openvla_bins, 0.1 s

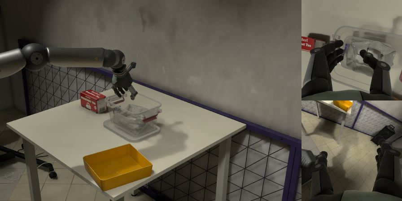R -598 327 893, 71 21 67, 70 -15 -70, 126, tips 0 -75 145, 23 74 147, 0 74 147, -23 74 147. L -106 -29 1834, 16 61 78, 76 43 -49, 42, tips 0 30 145, 23 -30 146, 0 -30 146, -23 -30 146. Camera 1591, 0 -92 -39

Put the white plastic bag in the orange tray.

128 128 128 128 128 128 255 128 128 128 128 128 128 128 128 128 128 128 128 128 138 133 128 127 128 88 128 128 128 128 128 128 128 128 128 128 128 128
